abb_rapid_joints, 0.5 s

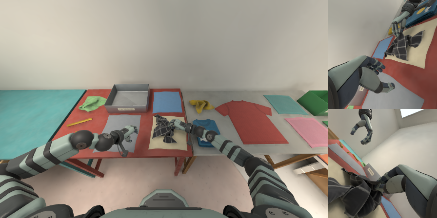R joints 40 38 116 80 11 -28 -134, 540 -38 870, 30 67 -67, 28 61 74, 0, tips 12 32 106, 17 42 106, 3 40 106, -11 38 102. L joints 54 68 115 134 46 38 -76, 434 175 930, 16 -6 -98, -88 45 -17, 44, tips 12 -11 105, 17 -68 106, 3 -68 105, -10 -69 102. Torso joints 770. Base. Head 0 48. Camera 133 1 1501, 67 0 -75, 0 -100 0
T_ROB_R: MoveAbsJ [39.8,38.2,116.2,79.5,11.5,-27.7,-133.7], vmax, fine, tool0;
T_ROB_R: g_MoveTo 0.0;
T_ROB_R: Set_thumb [12.0,31.9,105.7];
T_ROB_R: Set_index [17.2,42.3,105.5];
T_ROB_R: Set_middle [3.4,39.7,105.9];
T_ROB_R: Set_ring [-10.8,38.5,101.7];
T_ROB_L: MoveAbsJ [53.7,68.3,115.3,134.5,45.5,38.0,-76.4], vmax, fine, tool0;
T_ROB_L: g_MoveTo 44.3;
T_ROB_L: Set_thumb [12.5,-10.9,104.7];
T_ROB_L: Set_index [17.5,-67.7,105.8];
T_ROB_L: Set_middle [3.4,-67.9,105.3];
T_ROB_L: Set_ring [-10.5,-68.6,102.0];
Set_torso [770.1];
Set_base [0.0,0.0,0.0];
Set_head [0.0,48.0];

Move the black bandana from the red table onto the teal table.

T_ROB_R: MoveAbsJ [41.1,38.9,116.2,82.3,12.1,-25.0,-132.3], vmax, fine, tool0;
T_ROB_R: Set_thumb [14.3,53.8,96.9];
T_ROB_R: Set_index [16.4,28.9,99.8];
T_ROB_R: Set_middle [4.0,33.0,102.5];
T_ROB_R: Set_ring [-10.8,38.7,102.1];
T_ROB_L: g_MoveTo 44.1;
T_ROB_L: Set_thumb [12.6,-10.7,104.7];
T_ROB_L: Set_index [17.4,-67.9,105.8];
T_ROB_L: Set_ring [-10.5,-68.8,102.1];
